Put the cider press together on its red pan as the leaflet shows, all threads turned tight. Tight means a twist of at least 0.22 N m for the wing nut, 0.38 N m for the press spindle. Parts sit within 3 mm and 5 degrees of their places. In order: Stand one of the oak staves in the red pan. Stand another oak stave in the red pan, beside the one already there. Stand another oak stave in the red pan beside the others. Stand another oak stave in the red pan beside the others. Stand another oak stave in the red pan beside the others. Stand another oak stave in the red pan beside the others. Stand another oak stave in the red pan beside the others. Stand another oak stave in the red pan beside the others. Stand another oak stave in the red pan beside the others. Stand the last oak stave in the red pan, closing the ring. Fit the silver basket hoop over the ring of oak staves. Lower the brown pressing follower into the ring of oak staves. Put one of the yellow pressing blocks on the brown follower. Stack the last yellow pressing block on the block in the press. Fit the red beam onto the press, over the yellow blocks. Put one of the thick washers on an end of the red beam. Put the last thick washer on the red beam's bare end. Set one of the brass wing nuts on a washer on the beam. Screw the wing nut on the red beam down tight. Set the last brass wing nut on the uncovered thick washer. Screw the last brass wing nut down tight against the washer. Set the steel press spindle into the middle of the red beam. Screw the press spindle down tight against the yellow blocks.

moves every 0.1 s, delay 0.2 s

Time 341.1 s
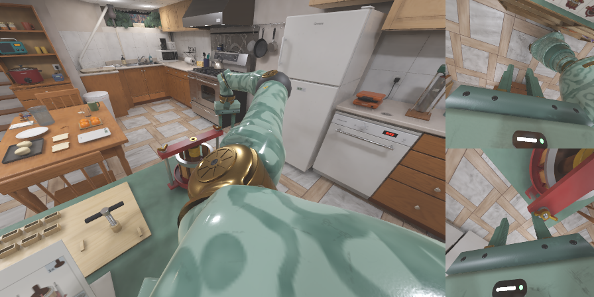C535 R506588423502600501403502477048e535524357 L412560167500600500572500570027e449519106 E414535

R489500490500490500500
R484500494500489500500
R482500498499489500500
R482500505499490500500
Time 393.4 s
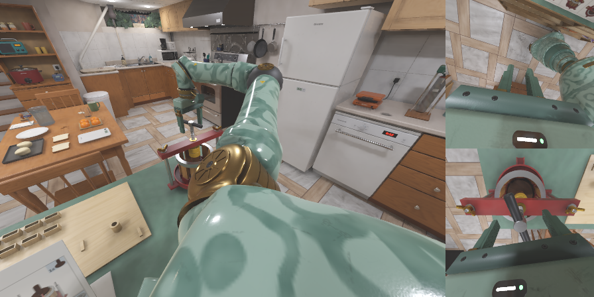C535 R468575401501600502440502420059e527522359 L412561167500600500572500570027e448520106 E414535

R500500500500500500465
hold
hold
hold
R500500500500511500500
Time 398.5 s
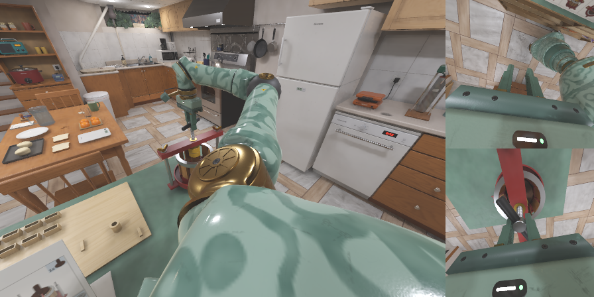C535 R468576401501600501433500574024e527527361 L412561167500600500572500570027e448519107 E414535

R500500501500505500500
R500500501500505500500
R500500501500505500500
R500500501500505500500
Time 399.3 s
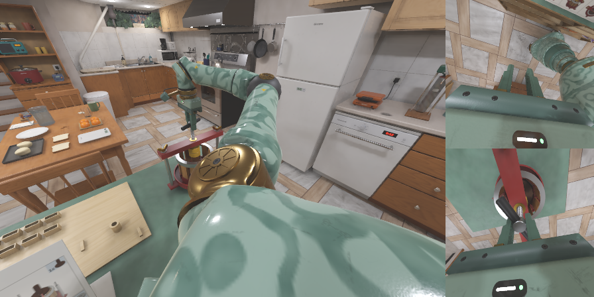C535 R468576401501600501438500579024e527528360 L412561167500600500572500570027e448519106 E414535

R500499501500505500500
R500499501500505500500
R500499501500505500500
R500499501500505499500
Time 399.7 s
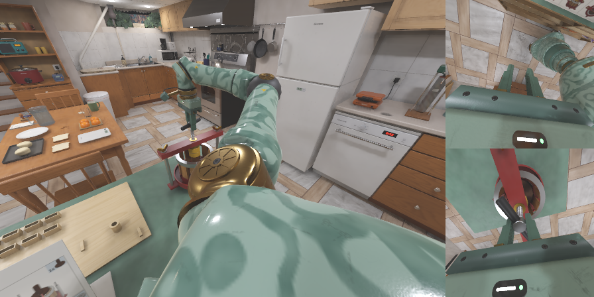C535 R468576401501600501440500580024e527528360 L412561167500600500572500570027e448519106 E414535

R500499501500507499500
R500499501500509500500
R500499501500510500500
R500499501500510500500
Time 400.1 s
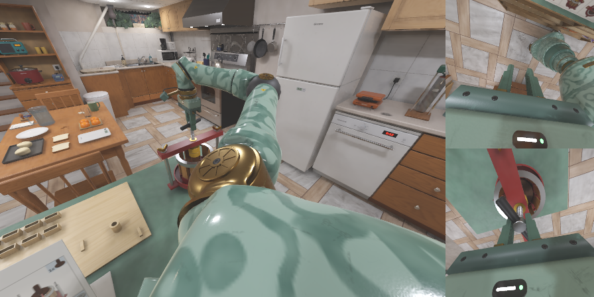C535 R468576401502600501445500584024e527528361 L412561167500600500572500570027e448519107 E414535

R500499501500510500500
R500500500500498500500
hold
hold
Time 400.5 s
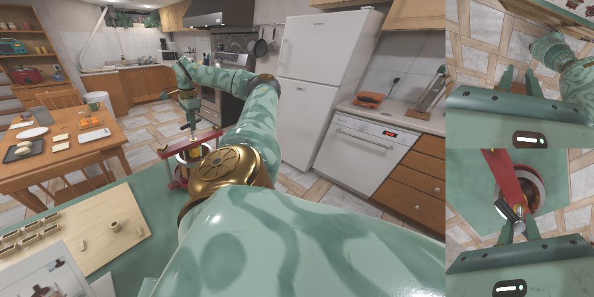C535 R468576401501600501448500585024e527528360 L412561167500600500572500570027e448519106 E414535

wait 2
R500500500500505500500
R500500500500507500500
R500500500500507500500
hold
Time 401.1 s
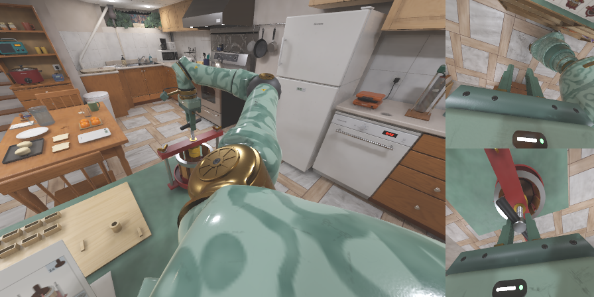C535 R468576401501600502448499585024e527527360 L412561167500600500572500570027e448519106 E414535

hold
R500500500500504500526
hold
hold
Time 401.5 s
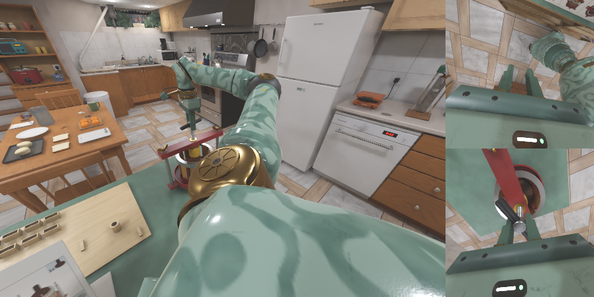C535 R468576401501600502449499586024e527527360 L412561167500600500572500570027e448519106 E414535

hold
R500498500
R500492500
R501483500
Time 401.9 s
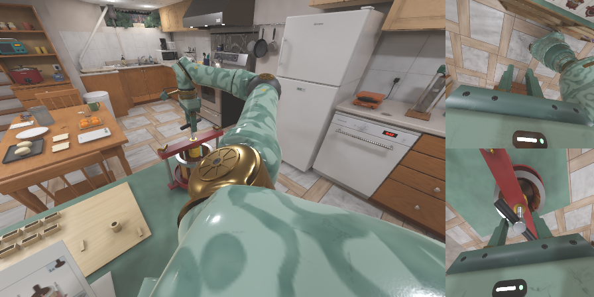C535 R468575401501600501452499588050e527528360 L412561167500600500572500570027e448519106 E414535

R502470497
R504462491
R509468472e515489492
R515480454e528494488
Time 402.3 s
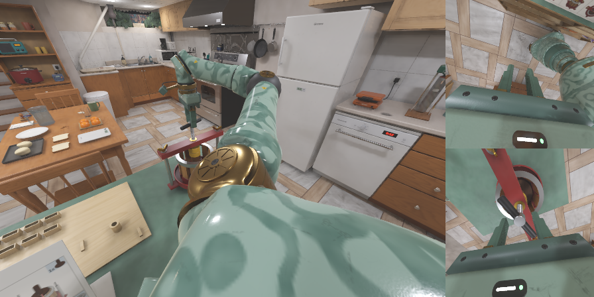C535 R468567400501600502452499588050e527523359 L412561167500600500572501570027e449519106 E414535

R517489449e531498486
R516494454499500499500e526500488
R512497466
R507498478
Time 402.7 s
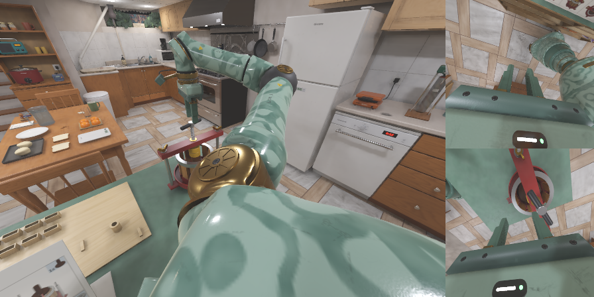C535 R474559383501600503452498588050e539522354 L412561167500600500572500570027e448519107 E414535

R504500489
hold
R501500499
hold
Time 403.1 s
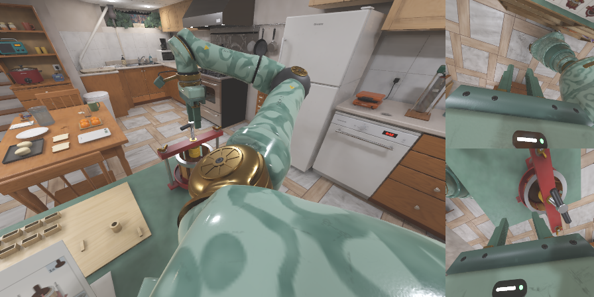C535 R476558375502600502452499588050e542522353 L412561167500600500572500570027e448520106 E414535

hold
hold
hold
hold
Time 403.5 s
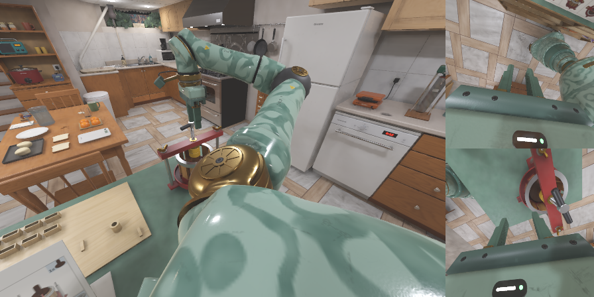C535 R476558375502600501452500588050e542522353 L412561167500600500572500570027e448520106 E414535

hold
hold
hold
hold
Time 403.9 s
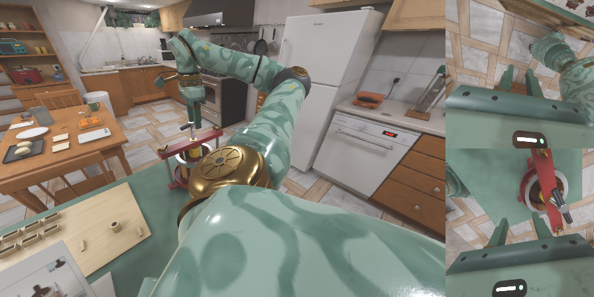C535 R476558375502600501452500588050e542522353 L412561167500600500572500570027e448520106 E414535

done
